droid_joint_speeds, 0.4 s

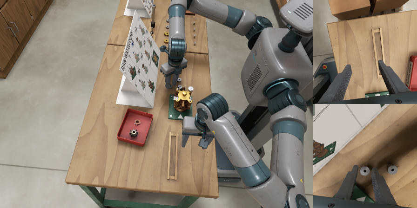R joints 103 18 -97 109 -80 83 -35, 516 -6 30, 0 0 -100, -82 -57 0, 34. L joints 111 69 -82 119 111 -110 -39, 451 396 171, 0 0 -100, 100 -6 0, 67. Torso joints 571. Base. Camera 633 735 944, -4 -56 -83, -100 -2 6

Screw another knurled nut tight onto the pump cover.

[-0.03, 0.00, -0.02, 0.01, -0.04, -0.02, 0.01, 0.73, 0.00, 0.00, 0.00, 0.00, 0.00, 0.00, 0.00, 0.48, 0.000, 0.000, 0.000, 0.000]
